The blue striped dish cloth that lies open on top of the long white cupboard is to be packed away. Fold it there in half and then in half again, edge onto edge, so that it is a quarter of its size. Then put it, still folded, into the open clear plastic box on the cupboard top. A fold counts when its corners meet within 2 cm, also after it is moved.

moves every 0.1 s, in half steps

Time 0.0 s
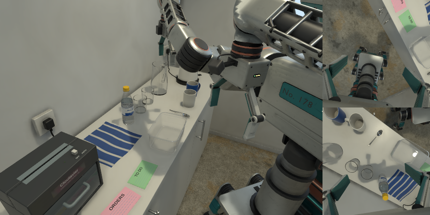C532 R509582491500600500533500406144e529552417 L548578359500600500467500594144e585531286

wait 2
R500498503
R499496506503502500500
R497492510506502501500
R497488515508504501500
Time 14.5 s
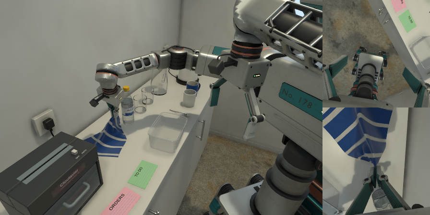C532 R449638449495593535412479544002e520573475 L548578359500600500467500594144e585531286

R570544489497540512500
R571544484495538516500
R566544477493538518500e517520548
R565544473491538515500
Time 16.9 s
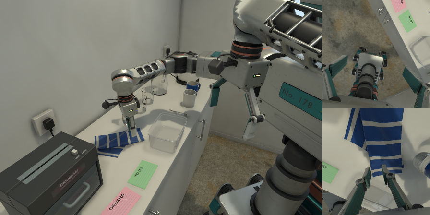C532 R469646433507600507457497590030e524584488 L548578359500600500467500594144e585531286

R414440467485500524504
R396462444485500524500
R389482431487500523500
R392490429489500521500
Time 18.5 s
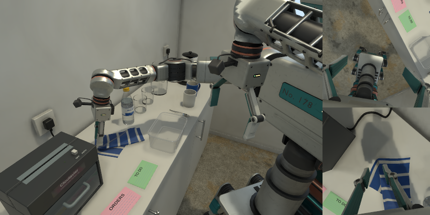C532 R437644414483598493458499591037e518585465 L548578359500600500467500594144e585531286

R496578505
R498566501
R499550498e506536498
R500538500498500501491e503528500
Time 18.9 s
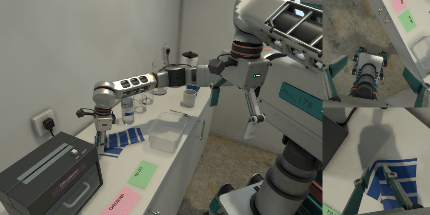C532 R437657414482598492460500592037e519592465 L548578359500600500467500594144e585531286

R498524504e502518503
R496510508500500500481
R496502511
R494502512500500500491
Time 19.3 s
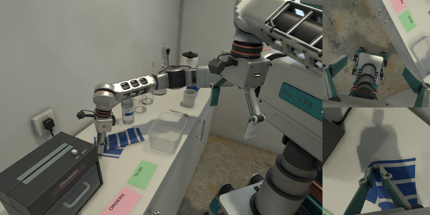C532 R436660415482598492460500592018e520594465 L548578359500600500467500594144e585531286

R494502512
R495502514500500500495
R495502514500500500495
R494502512
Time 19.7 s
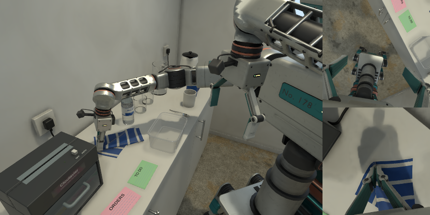C532 R435660418482598492460500592002e520594466 L548578359500600500467500594144e585531286

R497498510500504500500
R499490508500508500500
R503478510498518501500
R504466512497526502500
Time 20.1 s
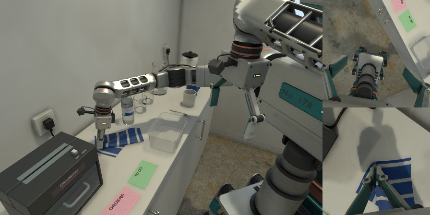C532 R435658420481598493466500594002e520594467 L548578359500600500467500594144e585531286

R506456518495534504500
R506450521495538504500
R509448521495540504500
R509446521496542501500
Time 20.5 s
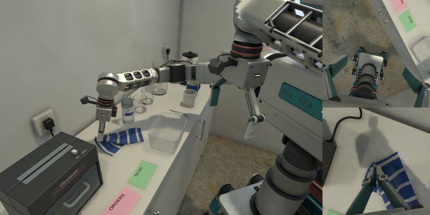C532 R436650423477597494486502599002e521591474 L548578359500600500467500594144e585531286

R509446521496542501500
R507446522496542501500
R507446522494542502500
R507448522495542504500
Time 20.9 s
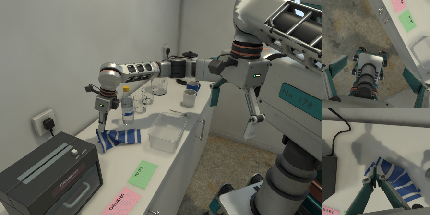C532 R437640427475597498512506599002e521587478 L548578359500600500467500594144e585531286

R507450520497538502500
R506458518498534501500
R505468514497524500500
R503478510497516500500e500480507
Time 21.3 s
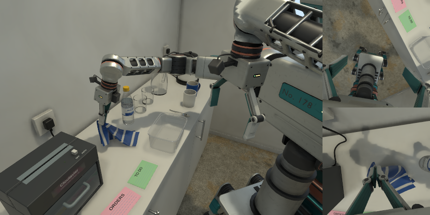C532 R439632430473596501534508594002e522584480 L548578359500600500467500594144e585531286

hold
R501496502500504500500
hold
R500500500
